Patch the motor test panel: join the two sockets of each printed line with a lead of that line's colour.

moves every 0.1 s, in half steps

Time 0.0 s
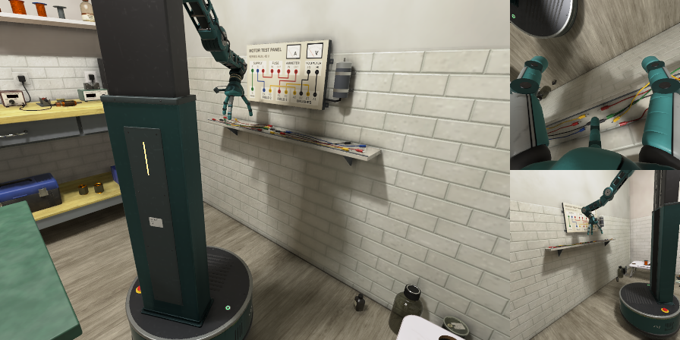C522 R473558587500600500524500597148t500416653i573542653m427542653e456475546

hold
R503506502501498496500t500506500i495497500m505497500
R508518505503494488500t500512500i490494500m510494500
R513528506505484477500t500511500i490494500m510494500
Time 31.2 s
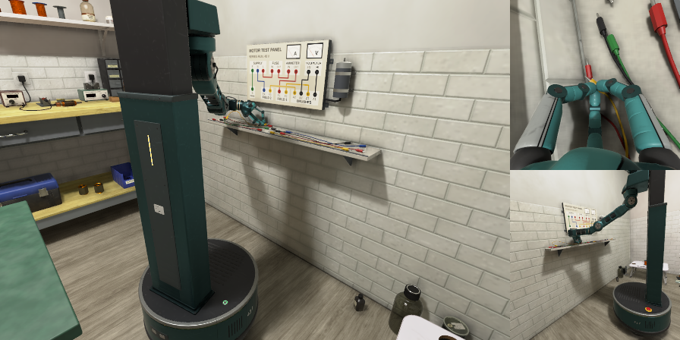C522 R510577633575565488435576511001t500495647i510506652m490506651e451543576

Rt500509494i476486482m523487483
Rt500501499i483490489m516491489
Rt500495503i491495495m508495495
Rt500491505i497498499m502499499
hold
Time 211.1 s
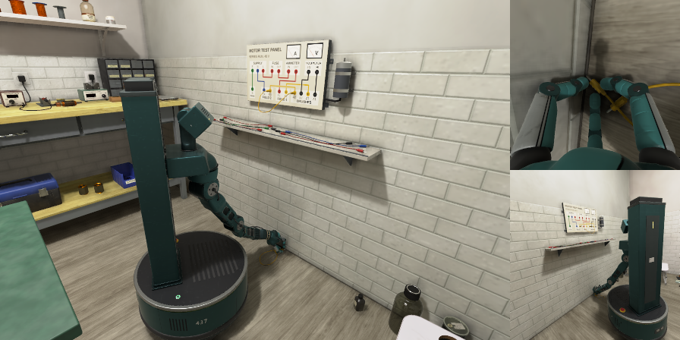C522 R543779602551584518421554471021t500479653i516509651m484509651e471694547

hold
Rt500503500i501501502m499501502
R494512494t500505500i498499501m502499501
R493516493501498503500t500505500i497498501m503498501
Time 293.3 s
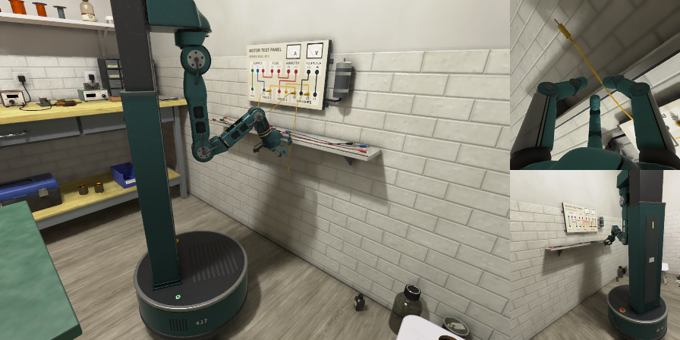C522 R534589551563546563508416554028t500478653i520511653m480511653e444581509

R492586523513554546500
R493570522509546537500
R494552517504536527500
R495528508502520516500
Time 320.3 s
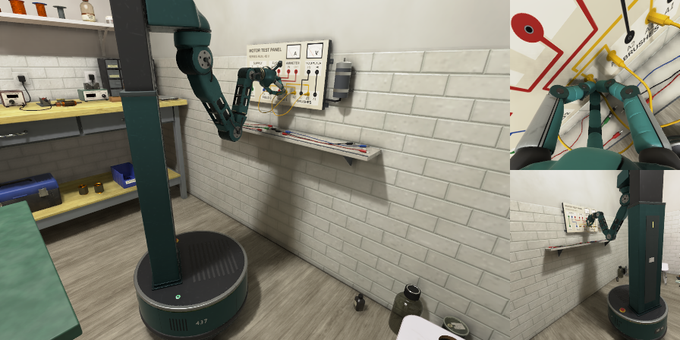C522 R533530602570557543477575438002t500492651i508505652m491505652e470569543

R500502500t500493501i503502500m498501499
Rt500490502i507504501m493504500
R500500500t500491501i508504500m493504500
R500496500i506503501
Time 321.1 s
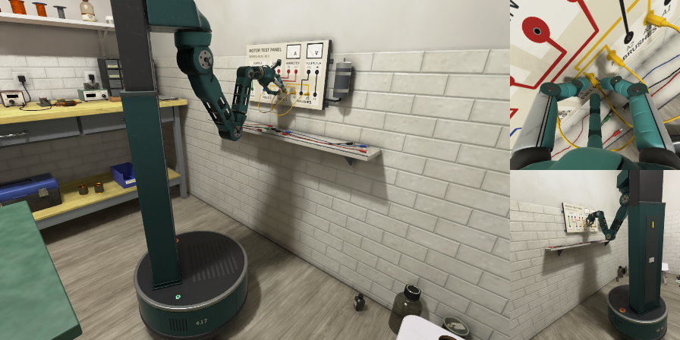C522 R531528601570557543477575438021t500481652i516509652m484510652e470569544

R489488488498504499500
R492478476496514499500
R497470460492526502500
R510468437491538506500
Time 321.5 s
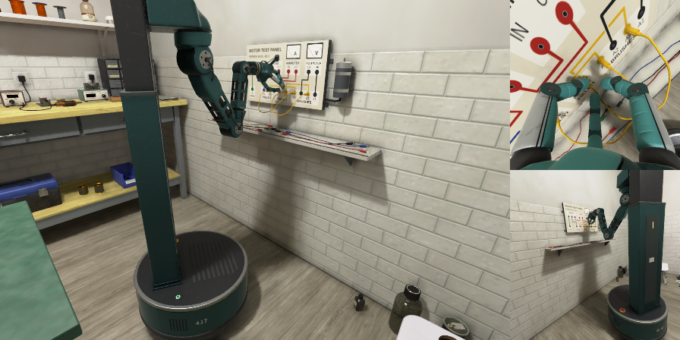C522 R530524596574558534471573438021t500481652i516509652m483510652e471566549

R523472417492548509500
R540484406492548512500
R553498401495540511500
R564508398499532509500
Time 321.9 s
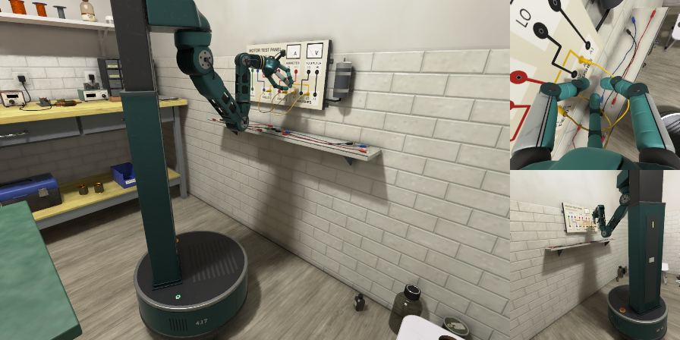C522 R540521573576565505445567449021t500481652i516509652m483510652e478560554

R567514401502524508500
R568524403503518507500
R566536407504514505500
R565552416506510506500
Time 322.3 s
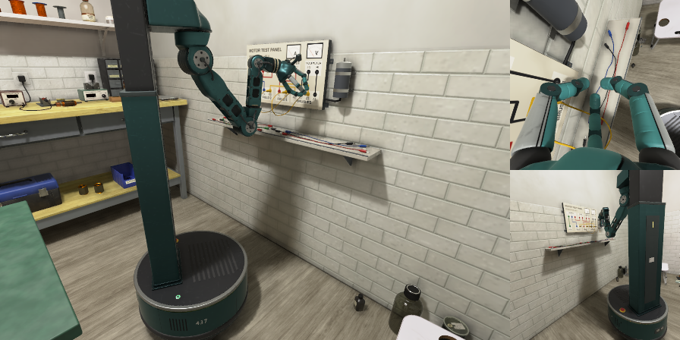C522 R554527553572569497436565459021t500481652i516509652m483510652e487562541

R563566426507506504500
R562578438508502503500
R564586449509498504500
R571588460513498502500
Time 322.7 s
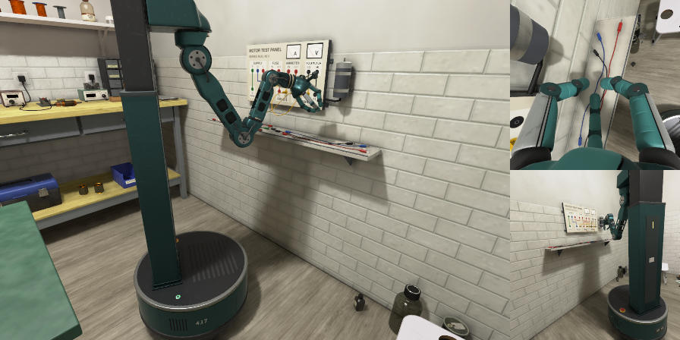C522 R568544540570572501433565463021t500481652i516509652m483510652e484569524

R576588471516498498500
R583584483517498497500
R589580491519498496500
R590574497522498495500
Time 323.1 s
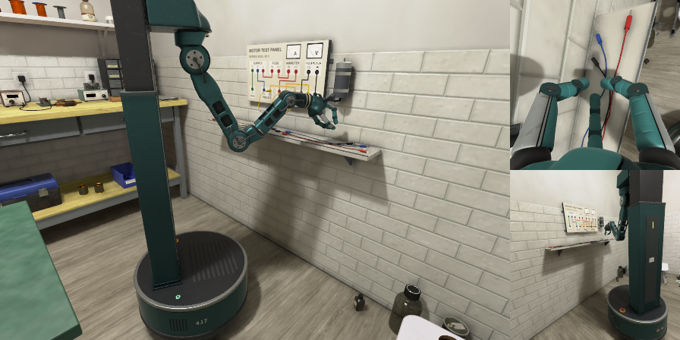C522 R584560537570571510434569471021t500481652i516509652m483510652e480572516

R587570499522500495500
R569558500519502493500
R549544501515504495500
R528522501
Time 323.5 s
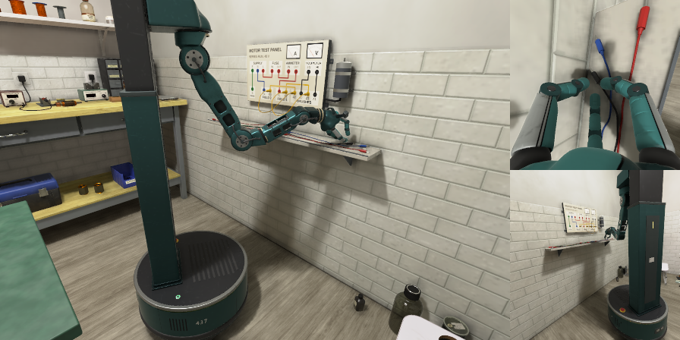C522 R599573537572567519436575483021t500481652i516509652m483510652e484570515

R511504502504500498500
R501498503501500498500
hold
R499500502
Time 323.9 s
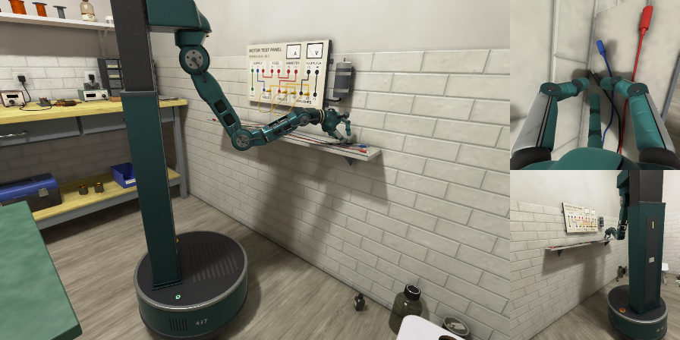C522 R600573537573566519436575483021t500481652i516509652m483510652e485570515

hold
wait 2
R498492496491498496500
R497484493478496490500
R493472488460494484500
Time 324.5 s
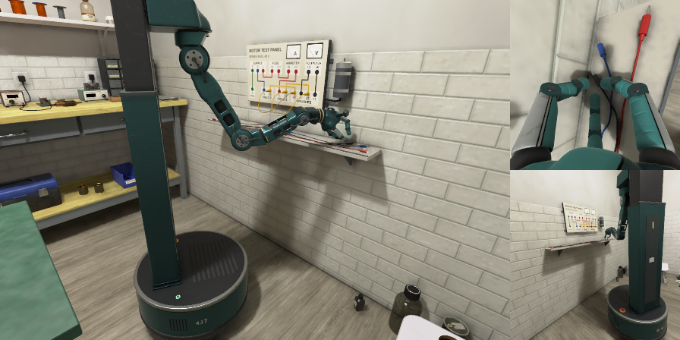C522 R600572536575565515439576477021t500481652i516509652m483510652e484570515

R489462483445494478500
R486456477434494473500
R483460475428494472500
R482468476422496473500
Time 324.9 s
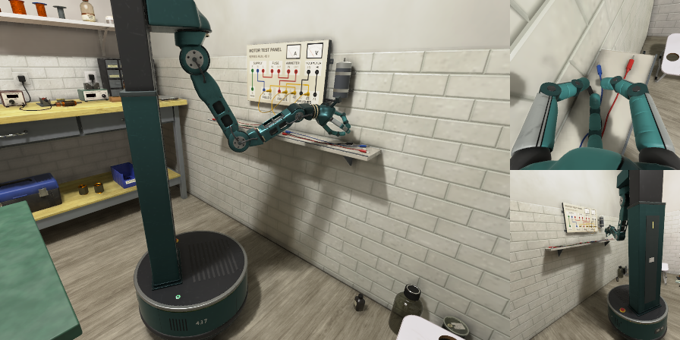C522 R597563531585552492454566441021t500481652i516509652m483510652e480572515

R482478476420496476500
R481488478420498479500
R482494481419498481500
R485496486417498484500
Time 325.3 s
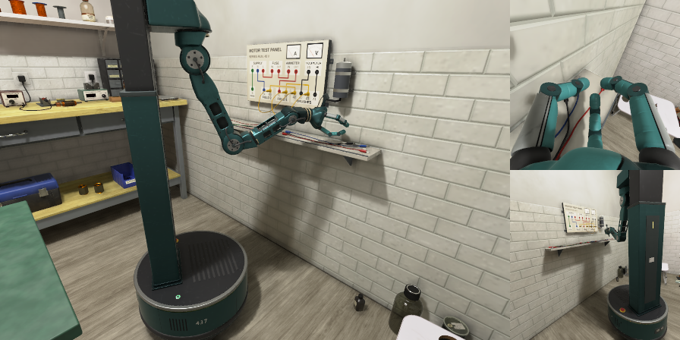C522 R593559526592525470464528411021t500481652i516509652m483510652e474575515

R488496490418498487500
R490492493419496488500
R493490496418494490500
R497484498417494491500
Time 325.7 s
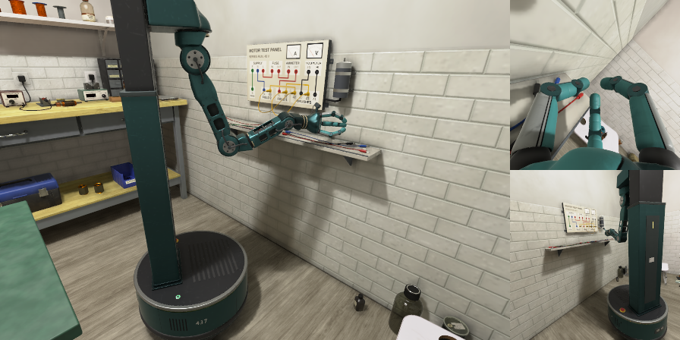C522 R591557524594496466467475409021t500481652i516509652m483510652e470577515

R500480500417494491500
R505474503419492492500
R507470504418492494500
R508466503418492494500
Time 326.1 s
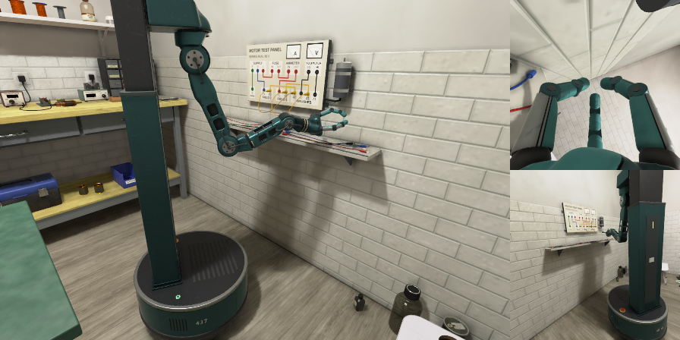C522 R592551525595474481468429438021t500481652i516509652m483510652e470576514

R509468501418492494500
R509470501418492494500
R506474502418494497500
R503480499418494497500
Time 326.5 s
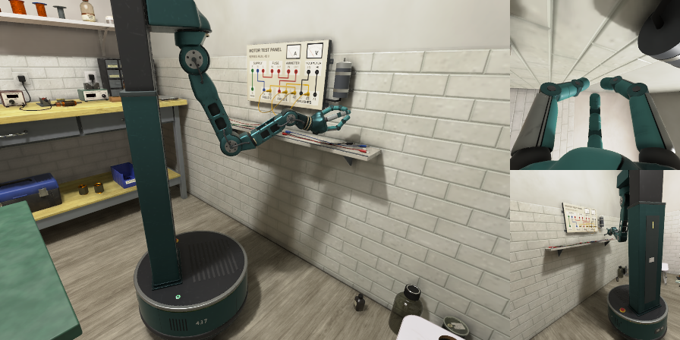C522 R593545526594466502467408481021t500481652i516509652m483510652e474575513

R502486501418492497500
R502494501418492497500
R501500503418492497500
R501506506418490497500
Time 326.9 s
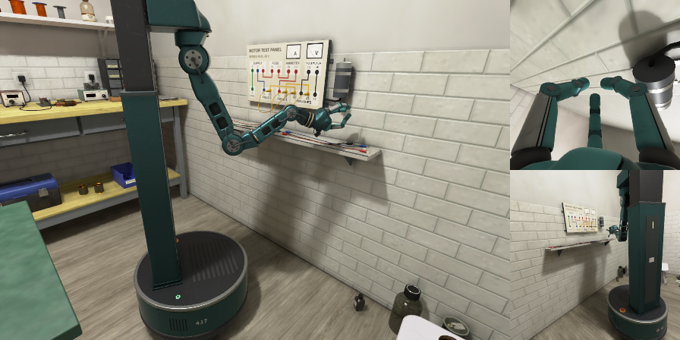C522 R594543527592475530464416541021t500481652i516509652m483510652e476574512

R502510508418490497500
R501514510418490494500
R502516511418488494500
R504518512420488495500
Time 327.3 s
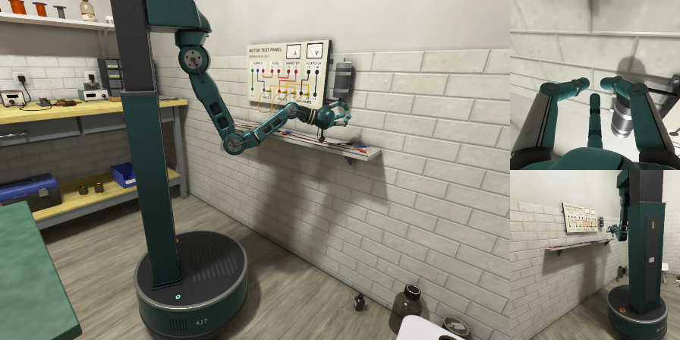C522 R594546529589492545458449575021t500481652i516509652m483510652e478574512

R506518513420488495500
R506520516420486495500
R509520515420486495500
R510524514418486497500
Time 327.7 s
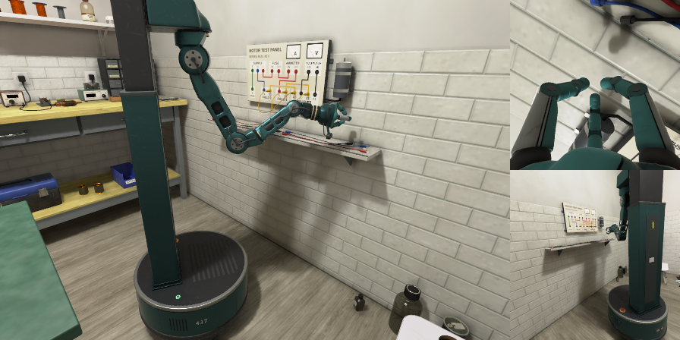C522 R595551532584522550447507585021t500481652i516509652m483510652e480572513

R511528517418484497500
R511530517418484497500
R512534515418484497500
R512540515419482500500
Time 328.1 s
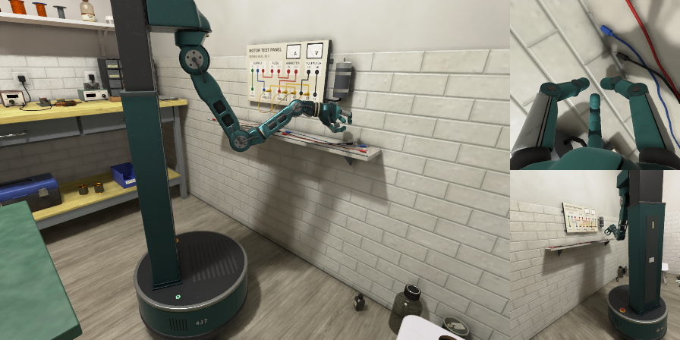C522 R598559535579547538440553559021t500481652i516509652m483510652e483571515

R509546515421482501500
R507550514422482499500
R505550510426482500500
R503540509441484499500
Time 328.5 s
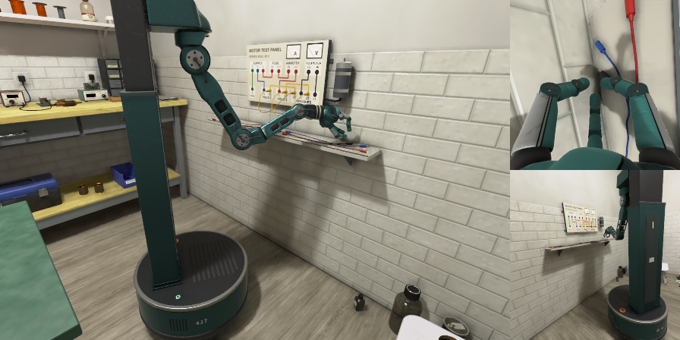C522 R599569538576563516435575513021t500481652i516509652m483510652e484570518

R503528507455488499500
R501516503476494501500
hold
hold
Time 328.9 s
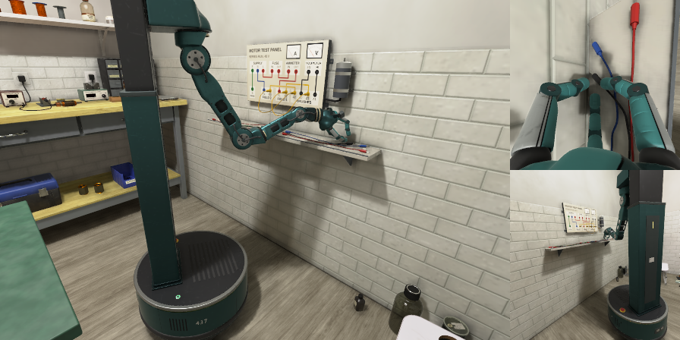C522 R600573538575566507435575493021t500481652i516509652m483510652e484570519

hold
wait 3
R509504501
R518508502
R525512502
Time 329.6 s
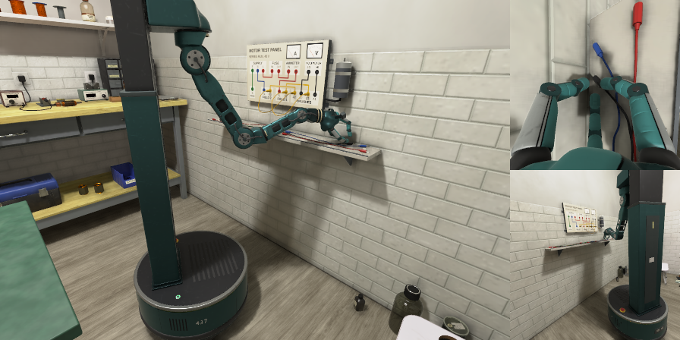C522 R602575538575566507434575494021t500481652i516509652m483510652e485569519

R525514502
R516516501
R508516503t500501500i499499500m501499500
R502510511499502497500t500503499i496498499m504498499
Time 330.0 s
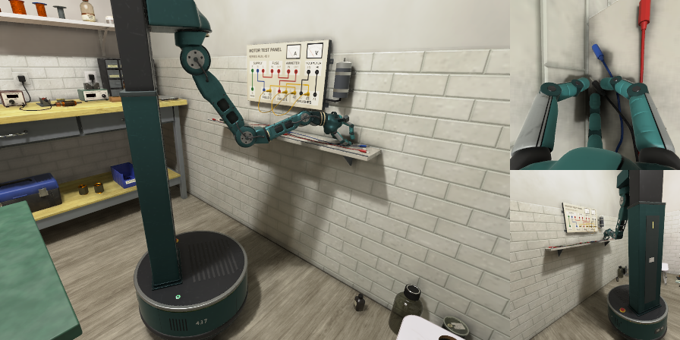C522 R605578538575566507434575494021t500481652i516509652m484509652e488568519

R500504519t500502500i499499500m501499500
R497508515500500500500t500504500i497498500m503498500
R499510504t500504501i497498501m503498501
R500508500t500504500
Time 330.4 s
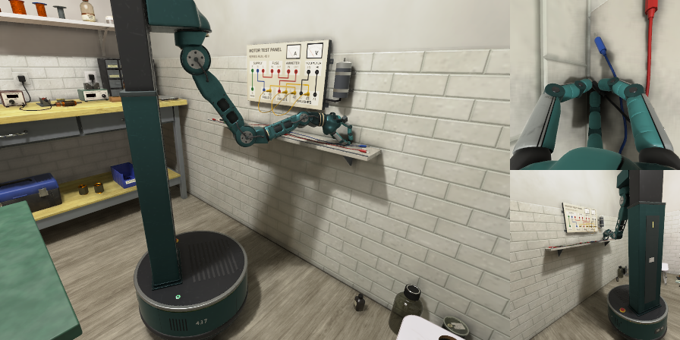C522 R605579541576565506435576494012t500486653i513507653m487507652e487568520

Rt500505500i501501500m499501500
Rt500504499i495497498m505497498
Rt500506497i491495495m509495495
Rt500507496i488493494m512493494
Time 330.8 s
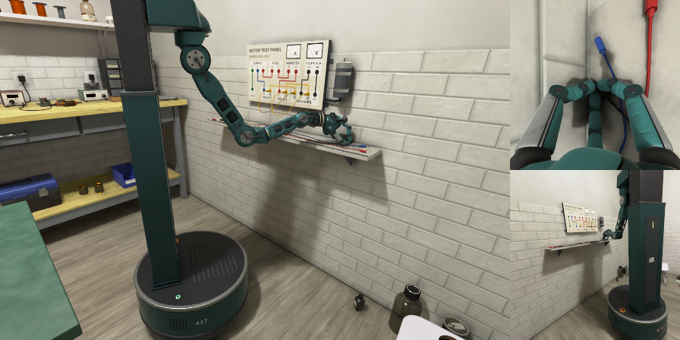C522 R605579541576565506435576494006t500493650i512507652m489507652e487568520

Ri488493494
hold
hold
R496498495499504502500
R493492488499510502500
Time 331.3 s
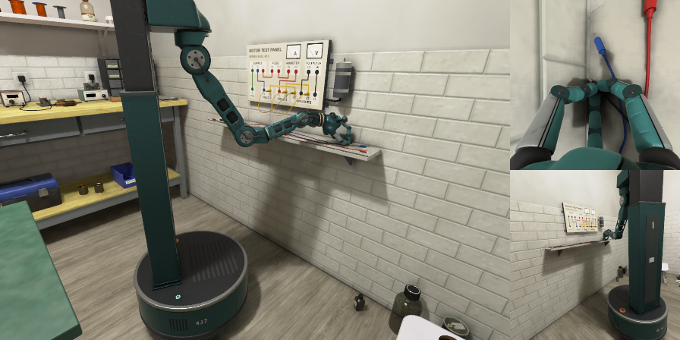C522 R605579541575565505435576495003t500496649i511506652m489507652e487568521

R490490472499526502500
R486492452500544500500
R483494439500558500500
R481496430500566500500
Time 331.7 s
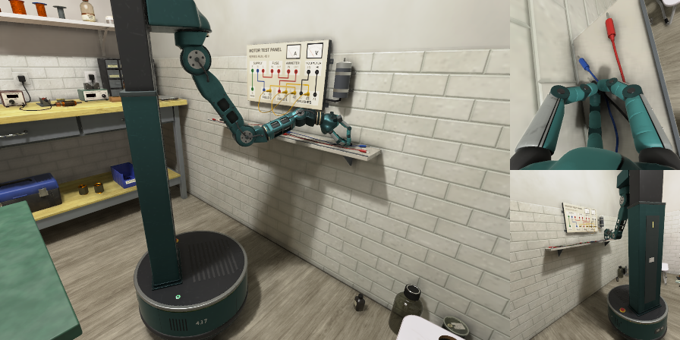C522 R602577531573566484435575513003t500496649i511506652m489507652e487568523

R481496423500572500500
R481498423498574499500
R482498433498562499500
R483504453498542499500
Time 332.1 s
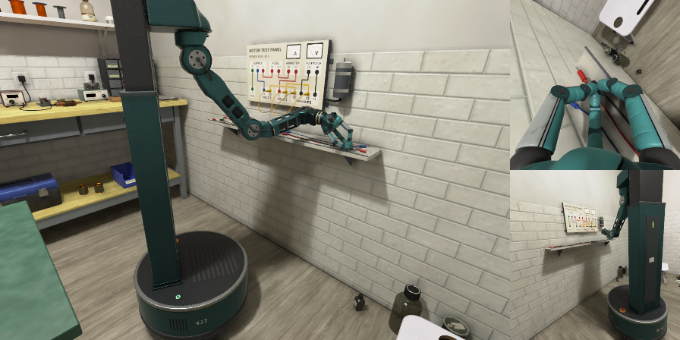C522 R597577515558565451450576542003t500496649i511506652m489507652e494562528

R488506471500524500500t500499500i490494495m510494495
R495504490t500495502i495497497m505497497
R499502497t500490504i501500500m499500500
R500502500499500502500t500490503i502501500m498501500
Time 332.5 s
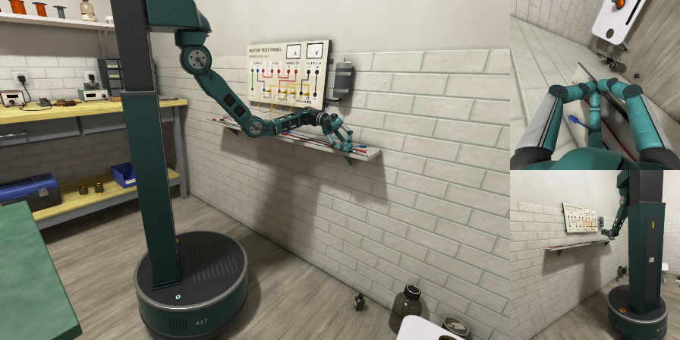C522 R596578511552565445455576547008t500491651i512507652m488507652e496560528

Ri502501500m498501500
Ri502501500
R500502500500498500500
R500502500500494500500
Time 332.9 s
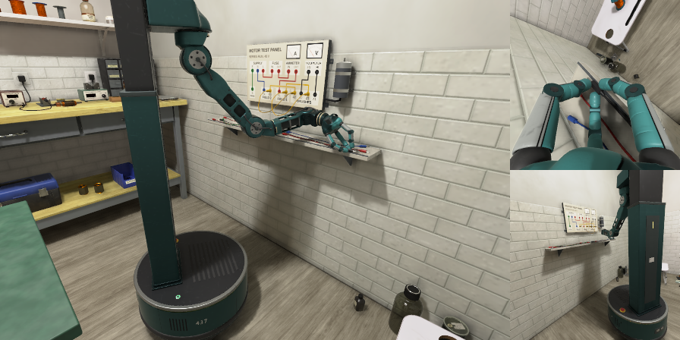C522 R596578511552565445454576547015t500484652i514508653m486508652e496560528

R500502500500492500500
Ri499500500
R500502500t500504500i495497500m504498500
hold
